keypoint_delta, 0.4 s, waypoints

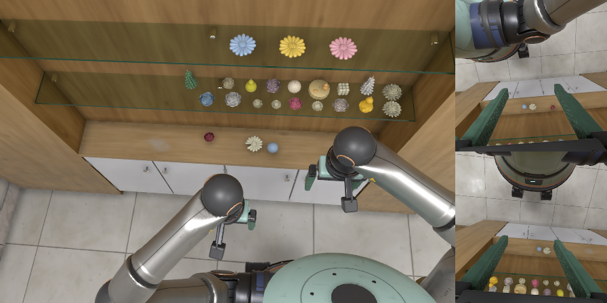R 176 832 256, 0 100 0, -100 0 9, 80. L -43 832 176, 0 100 0, -100 0 8, 80. Camera 1480, -5 92 38, 100 6 0

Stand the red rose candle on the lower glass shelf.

R500599500 L500600500
